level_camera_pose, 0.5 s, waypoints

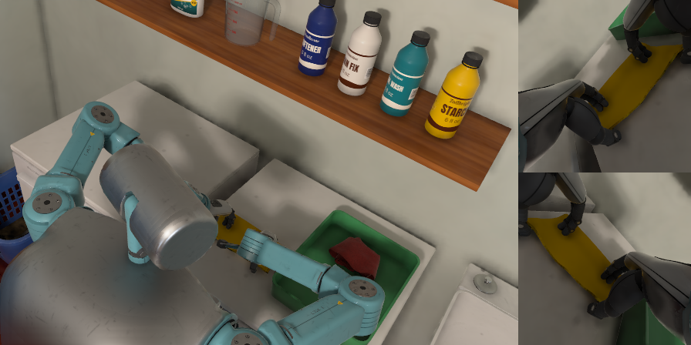R 157 1115 873, 3 100 6, 46 -6 89, 54, tips 15 12 124, 21 81 125, 4 81 125. L 36 1115 966, 4 100 5, -73 6 -68, 52, tips 15 -13 124, 21 -81 125, 4 -80 125. Base. Camera 1982, 9 67 74, 99 -14 0
R539779468503600506546494589054t500500500i500500500m500500500 L509779491504600505427506432052t500500500i500500500m500500500 B500500500

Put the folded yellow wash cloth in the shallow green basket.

R540779470503600505546494589039t500506500i500491500m500491500 L510779493504600505428506431037t500493500i500509500m500508500
